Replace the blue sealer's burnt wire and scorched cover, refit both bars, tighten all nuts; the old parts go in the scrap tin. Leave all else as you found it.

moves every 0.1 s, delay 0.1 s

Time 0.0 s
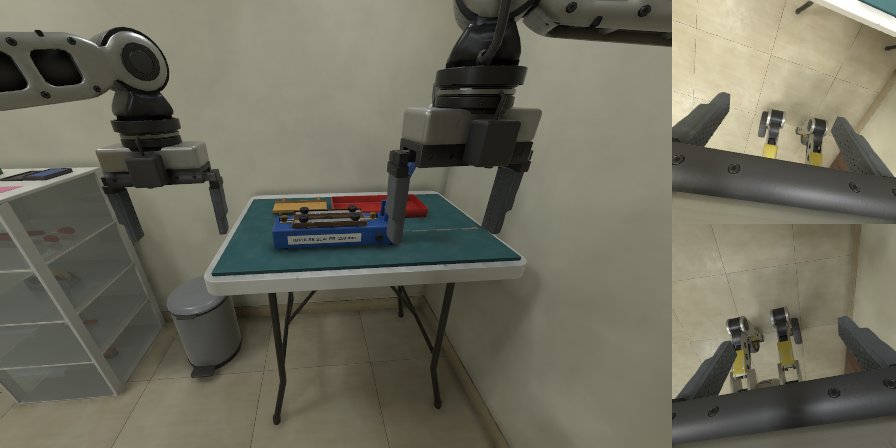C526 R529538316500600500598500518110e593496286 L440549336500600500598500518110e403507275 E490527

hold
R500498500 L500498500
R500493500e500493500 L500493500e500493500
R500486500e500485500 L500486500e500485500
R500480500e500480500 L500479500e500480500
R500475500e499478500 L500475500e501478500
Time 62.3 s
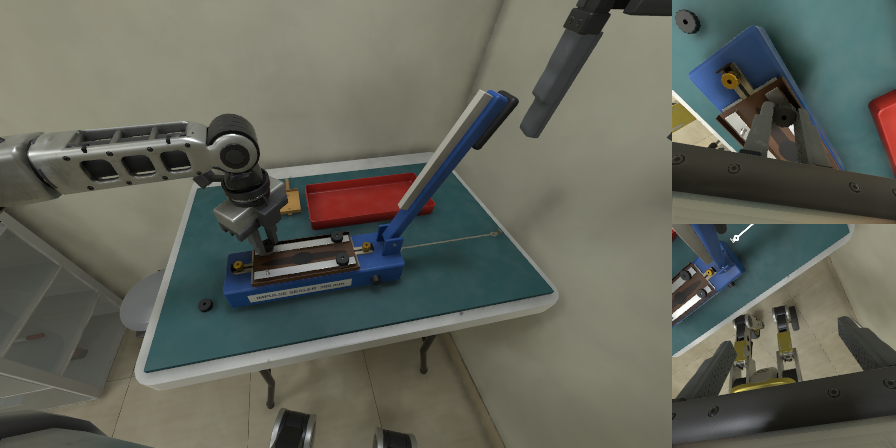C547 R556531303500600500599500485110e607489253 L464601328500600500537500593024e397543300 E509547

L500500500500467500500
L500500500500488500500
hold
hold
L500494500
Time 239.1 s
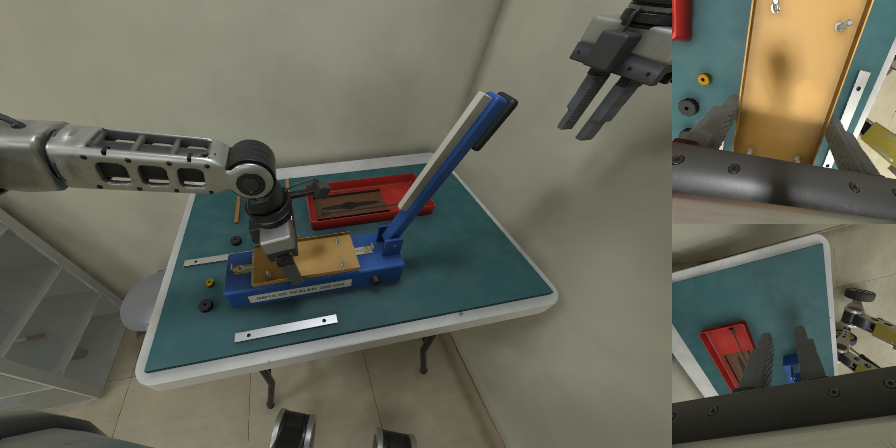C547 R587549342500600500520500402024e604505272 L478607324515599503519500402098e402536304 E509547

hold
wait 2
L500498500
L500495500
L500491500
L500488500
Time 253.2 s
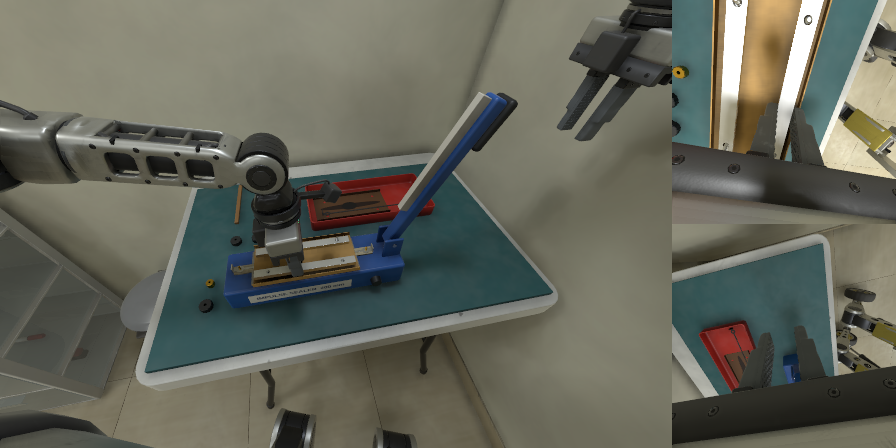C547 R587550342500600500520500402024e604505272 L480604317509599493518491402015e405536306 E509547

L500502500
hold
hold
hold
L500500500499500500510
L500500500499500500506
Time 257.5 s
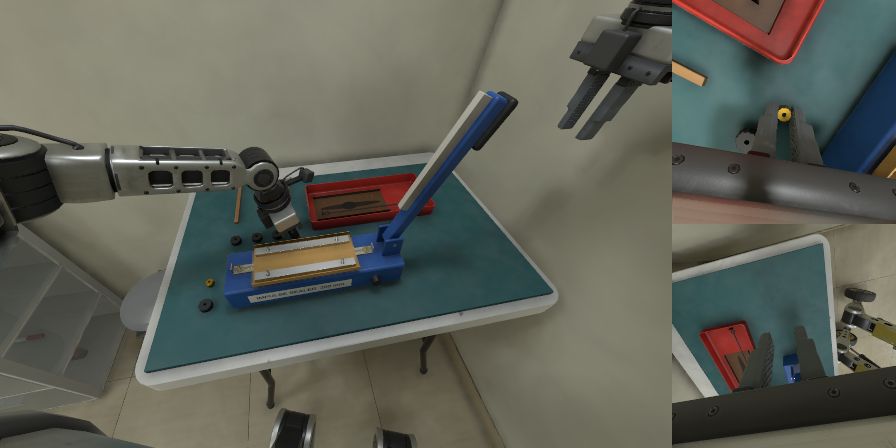C547 R587549342500600500520500402024e604504272 L474622351519598510546500411014e407545306 E509547

L501487500
L503476499
L506467497500501501500
L518462494500504501500
L532464489499507500500
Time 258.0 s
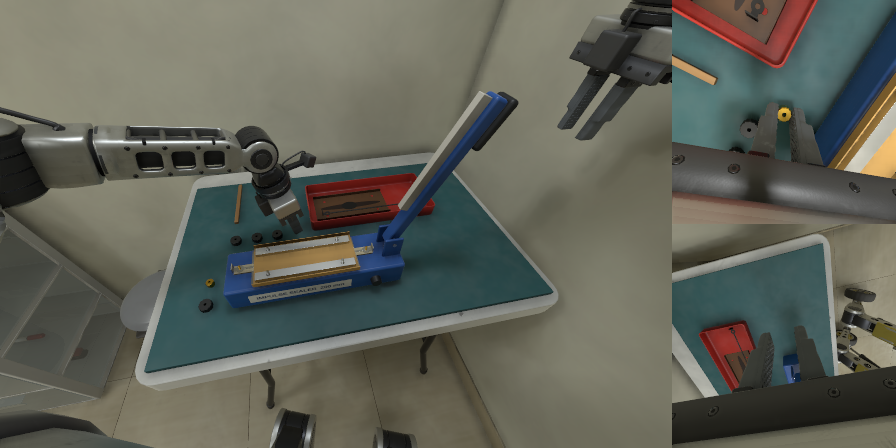C547 R587549342500600500520500402024e604505272 L478608349519598510544501410014e407538307 E509547

L540468485499508500500e522484512
L543473481500508500500e526485513
L544479477500509500500e527490511
L544486474500509500500e531495511
L541493475500508500500e530498509
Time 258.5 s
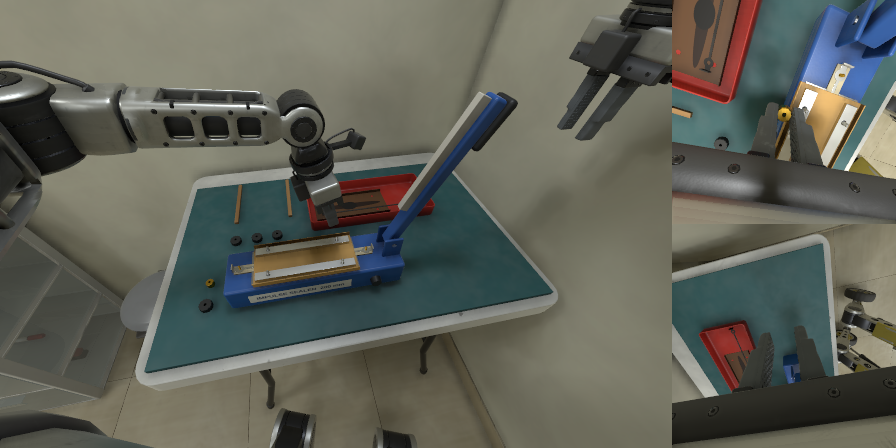C547 R587550342500600500520500402024e604505272 L501595338520598506528500404014e421533314 E509547

L534499478500508500500e527500507
L525503484500506499500e519500504
L517504489500504499500
L509503494
L504501498
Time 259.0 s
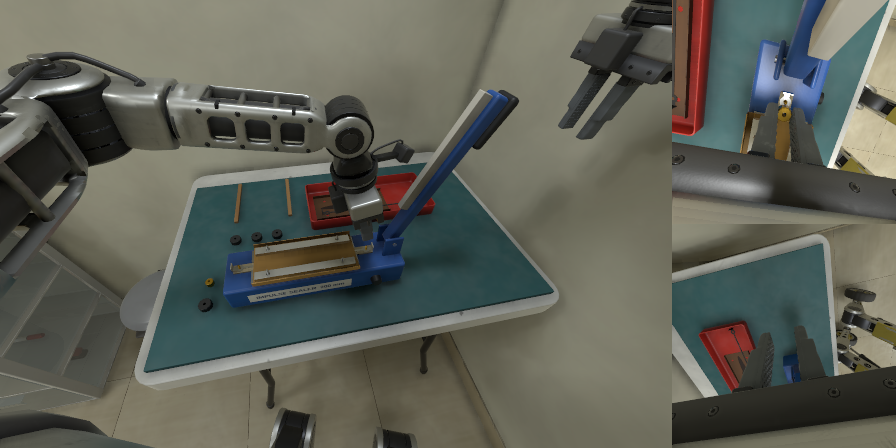C547 R587549342500600500519500402024e604504272 L513595330520598504519500402014e431532316 E509547

hold
L500500500
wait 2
L500509500
L500518500
L500521499
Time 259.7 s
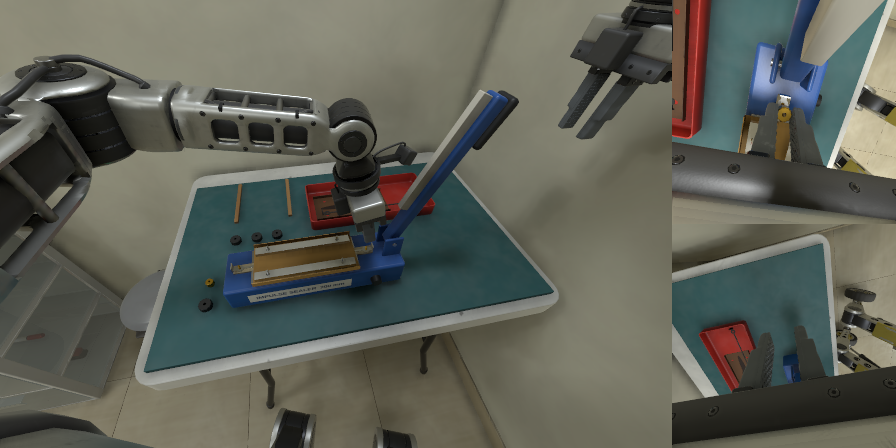C547 R587549342500600500520500402024e604504272 L513598330520598504519500402014e432534316 E509547

L499517500500504500500
L500510500504524501500
L500503500509544502500
L500501500512554502500e500497500
L500501500513556502500
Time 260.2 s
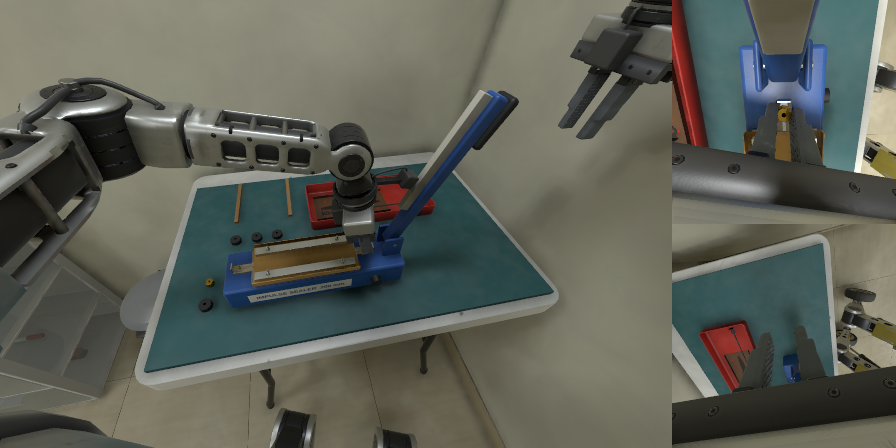C547 R587549342500600500520500402024e604504272 L513604330520598503475508404014e432536316 E509547

L500501500513556502500
L500501500512556502500e500497500
L500501500512556502500
L500501500513556502500
L500501500512556501500e498497500
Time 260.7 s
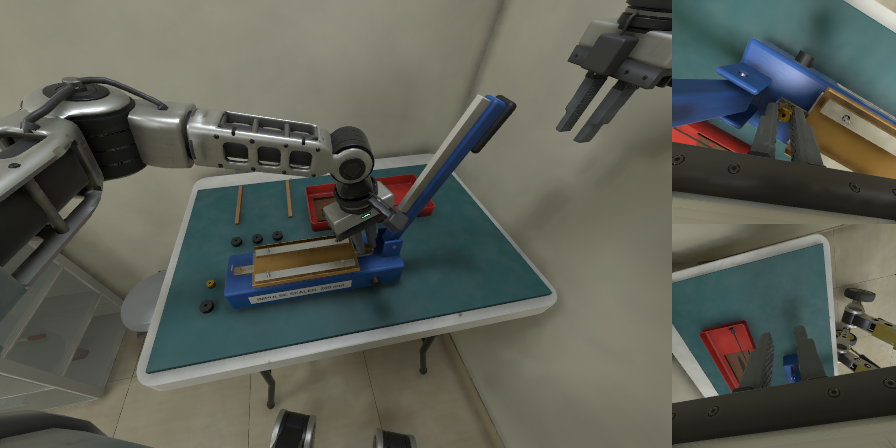C547 R587551342500600500520500402024e604505272 L513605330520598504405520477014e433536316 E509547

L500501500512557501500
L500501500512556502500
L500501500511552502500
L500501500507533501500
L500501500502512500500
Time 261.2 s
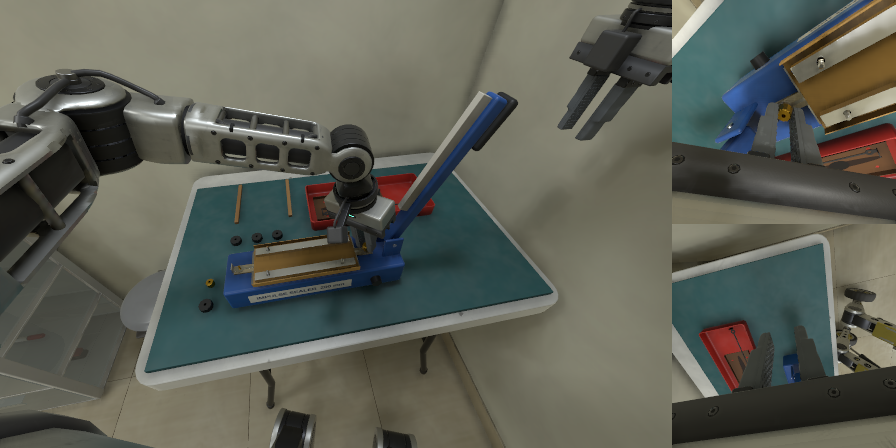C547 R587550342500600500519500402024e604505272 L513604330520598504430511570014e432535316 E509547

hold
hold
L500501500500499500511
hold
hold
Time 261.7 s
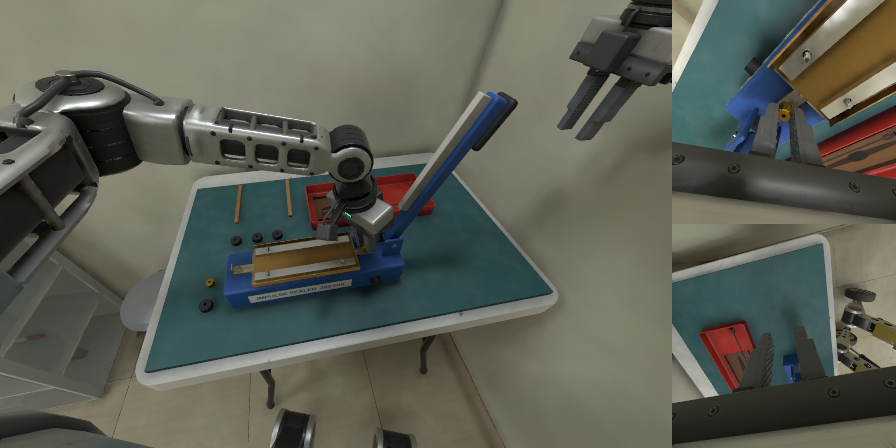C547 R587550342500600500520500402024e604505272 L513604330520598505433510574025e432535316 E509547

hold
L500499500499496500500e501495501
L500499500495476499500
L500499500490455498500
L500500500488445498500
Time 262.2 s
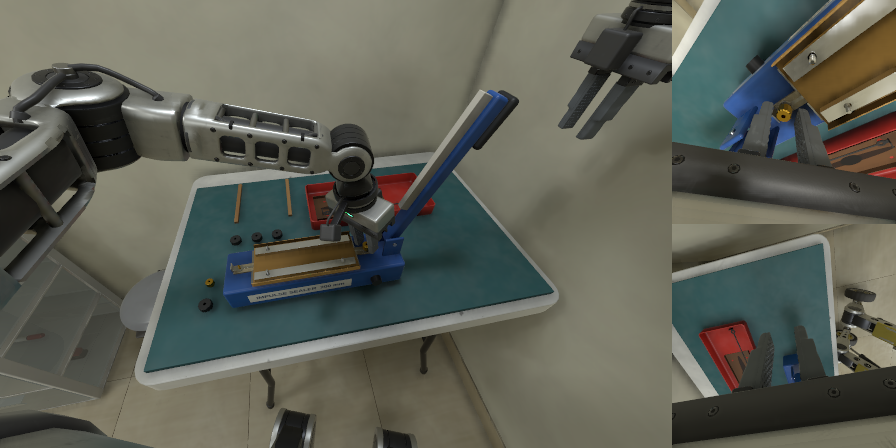C547 R587549342500600500519500402024e604504272 L513603330520598504417515554025e432534316 E509547

L500500500488444498500e500500500
L500500500489444498500
L500500500489443498500
L500500500488443497500e500502500
L500500500488443497500
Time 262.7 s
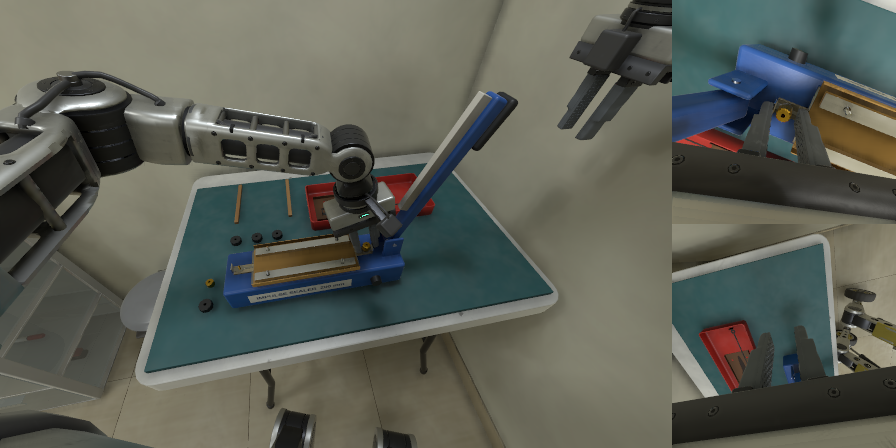C547 R587549342500600500520500402024e604504272 L513604330520598504415519452025e432535316 E509547

L500500500488443498500
L500500500488443498500e500503500
L500500500488443498500
L500500500488443498500e500500500
L500500500488443498500
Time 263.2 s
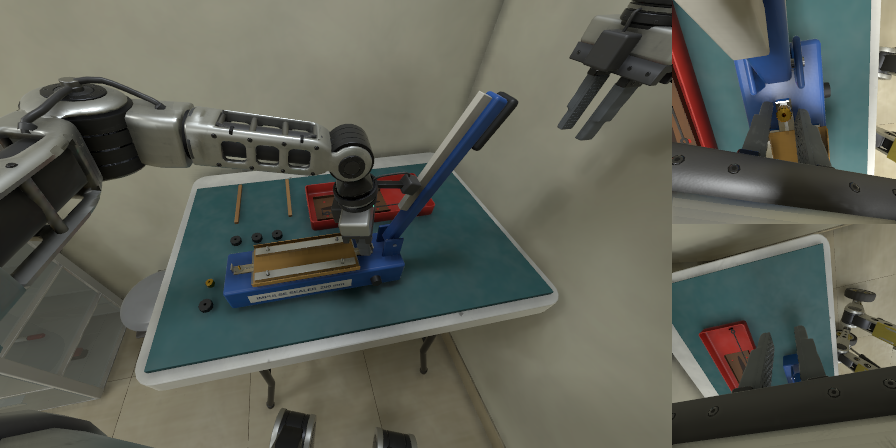C547 R587549342500600500520500402024e604505272 L513604330520598504504503400025e432537316 E509547

L500500500488444497500
L500500500488444497500e500501500
L500500500488443498500
L500500500488443498500
L500500500489447498500
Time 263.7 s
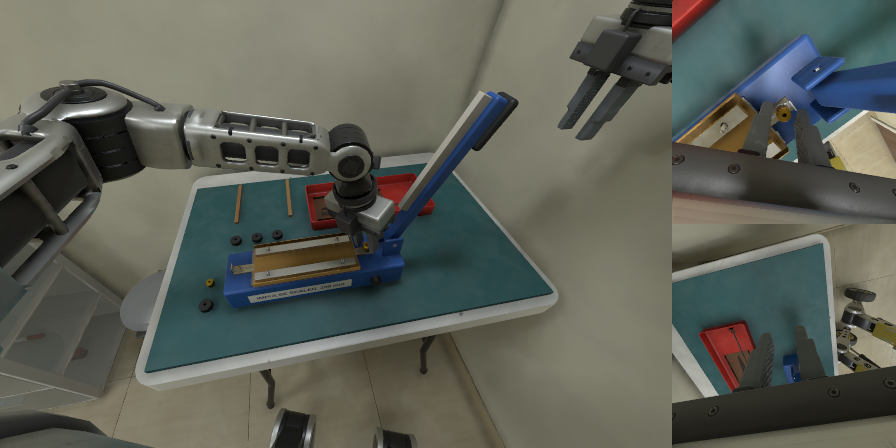C547 R587549342500600500520500402024e604505272 L513604330520598504588483456025e432538316 E509547

L500500500493467499500
hold
L500500500500498500500
hold
hold
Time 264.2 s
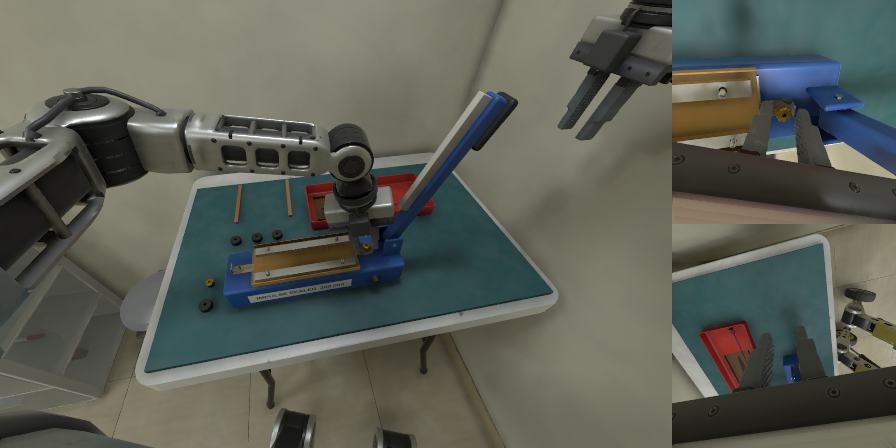C547 R587549342500600500520500402024e604505272 L513604330520598504598480496025e432539316 E509547

L500500500500500500475
hold
hold
hold
L500500500501504500500
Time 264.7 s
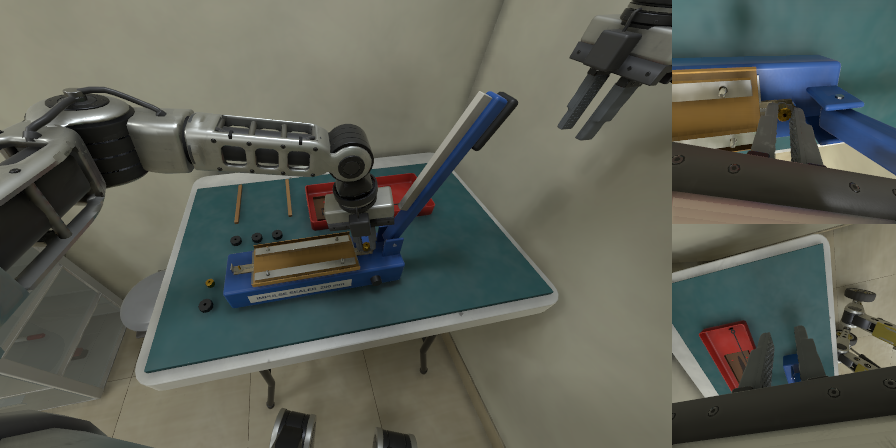C547 R587549342500600500520500402024e604505272 L513604330520598504598480496014e432539316 E509547

L500500500505524501500
L500501500509546501500e499496500
L500501500511555502500
L500501500512556502500
L500501500512557502500e499498500
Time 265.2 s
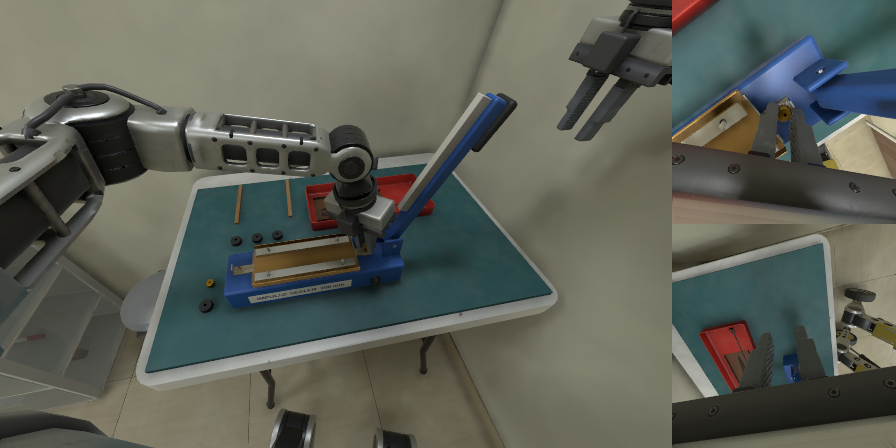C547 R587550342500600500520500402024e604505272 L513604330520598504567489426014e432538316 E509547

L500501500512557502500
L500501500512557502500
L500501500512557502500e503496501
Re500500500 L500500500512557503500
L500500500513557503500
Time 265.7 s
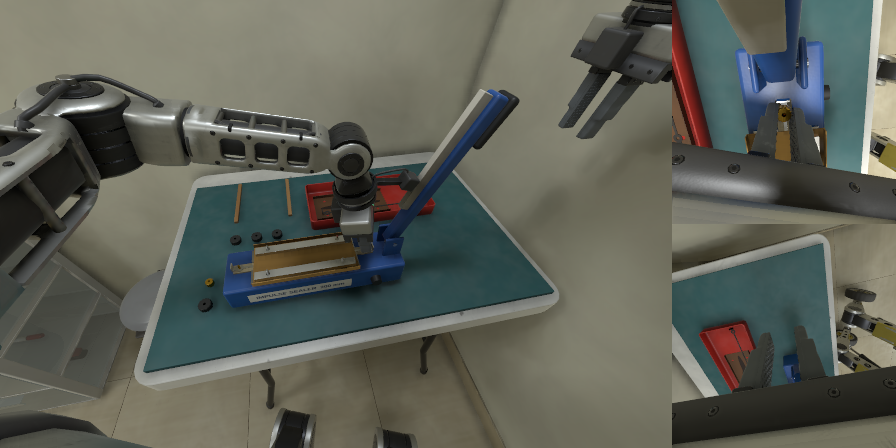C547 R587549342500600500519500402024e604504272 L513603330520598503467509406014e433535316 E509547

L500500500513557502500
L500500500513557501500
L500500500513557501500
L500500500512557501500e499498500
L500501500512557502500
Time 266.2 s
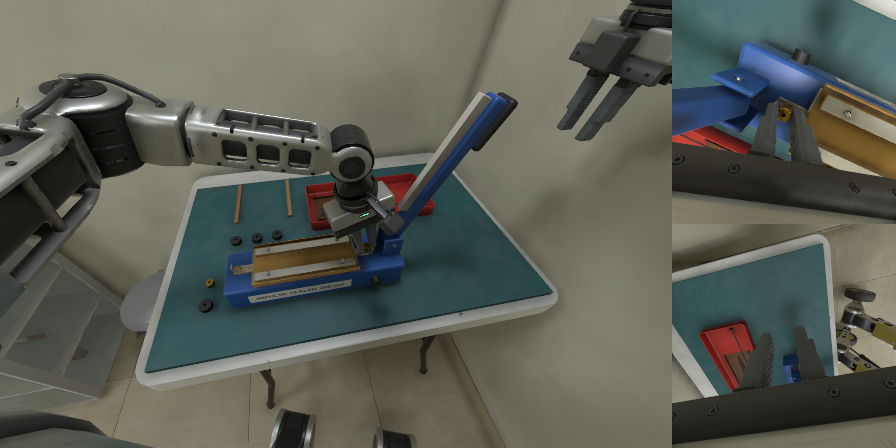C547 R587550342500600500519500402024e604505272 L513604330520598504403520487014e433535316 E509547

L500501500512556502500
L500501500512557502500e500499500
L500501500511553501500
L500501500507533501500
hold
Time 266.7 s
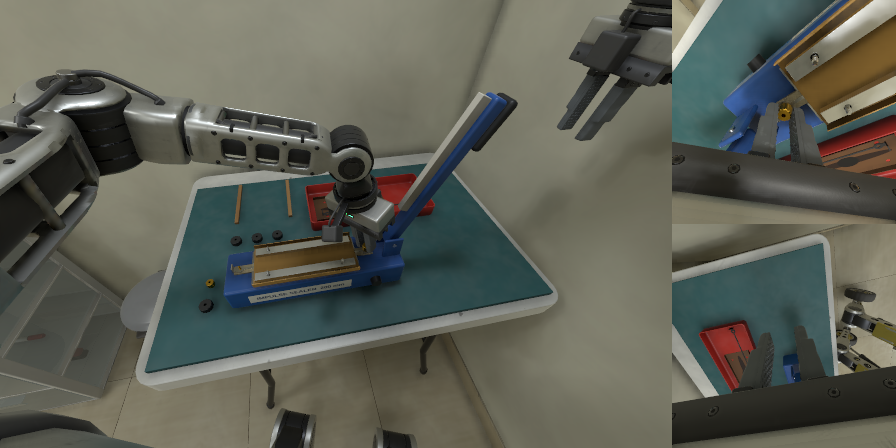C547 R587550342500600500520500402024e604505272 L513604330521598504430512570014e433535316 E509547

L500501500500502500500
hold
hold
L500501500500499500511
hold
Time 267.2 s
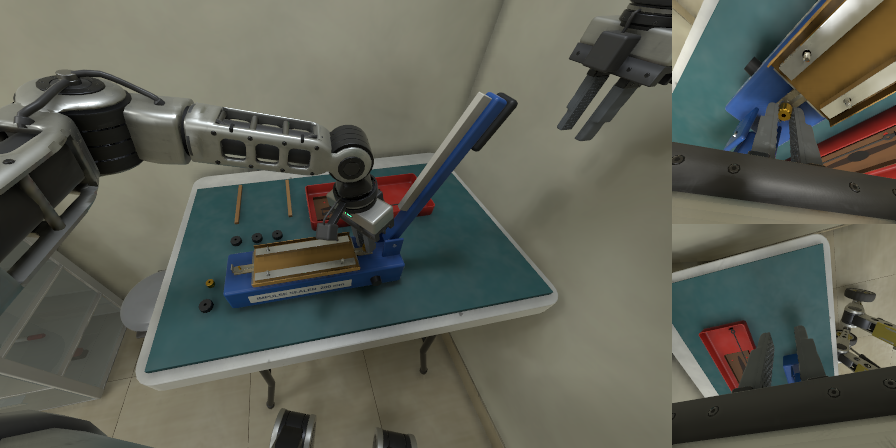C547 R587550342500600500520500402024e604505272 L513604330520598504433510574022e433535316 E509547

hold
hold
L500500500499496500500
L500500500495476499500e499497500
L500500500490455498500
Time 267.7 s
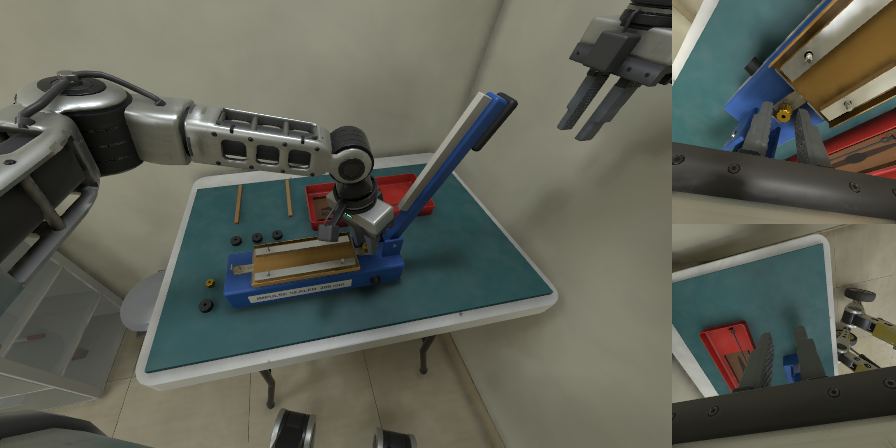C547 R587550342500600500519500402024e604505272 L513604330520598504423513562025e433534316 E509547

L500499500488446498500
L500500500488443498500
L500500500489443498500e500500500
L500500500489443498500
L500500500488443498500
